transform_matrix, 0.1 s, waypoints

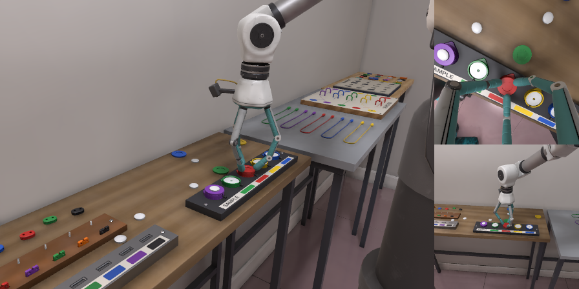R 383 -342 36, 0 0 -100, -2 -100 0, 27, tips 0 -17 197, 17 12 197, -19 12 197. Base. Camera 21 338 374, 51 -78 -35, -82 -56 6
matrix: 1.000 -0.016 0.004 0.383 -0.016 -1.000 -0.003 -0.342 0.004 0.003 -1.000 0.036; gripper: 0.027; thumb: 0.000 -0.017 0.197; index: 0.017 0.012 0.197; middle: -0.019 0.012 0.197
base: 0.000 0.000 0.000

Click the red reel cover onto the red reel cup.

matrix: 1.000 -0.017 -0.001 0.381 -0.017 -1.000 0.000 -0.344 -0.001 0.000 -1.000 0.029; gripper: 0.012; thumb: 0.000 -0.013 0.196; index: 0.008 0.005 0.195; middle: -0.008 0.005 0.195
base: 0.000 -0.001 0.000
